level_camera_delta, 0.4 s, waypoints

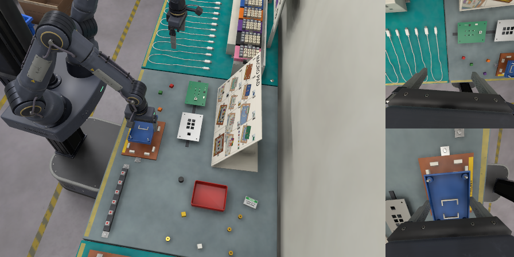R -185 1042 660, 0 100 0, -99 0 16, 94. L -43 869 1015, 0 100 0, -29 0 -96, 110. Base. Camera 1912, 2 85 53, 100 -2 0

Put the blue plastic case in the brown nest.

R501503499500500500490 L500500500500500500500 B500500500
